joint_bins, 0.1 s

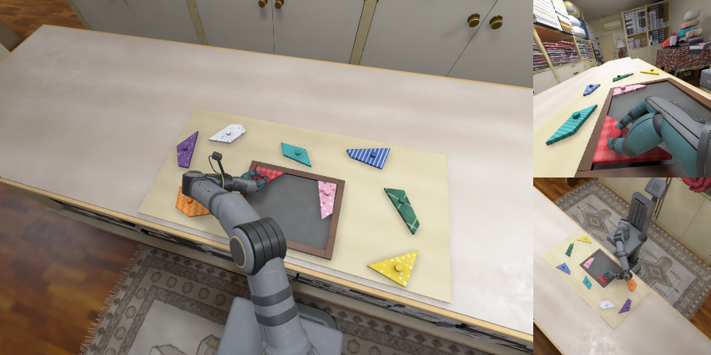R joints -26 61 34 71 97 -102 23, 526 216 941, 79 -27 -55, -32 -95 0, 7, tips 13 24 104, 14 50 106, 6 38 53. Torso joints 545. Base. Camera 174 44 1642, 44 20 -88, 29 -96 -7

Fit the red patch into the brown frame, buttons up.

127 129 128 126 128 128 127 0 128 128 128 128 128 128 128 128 128 128 128 128 128
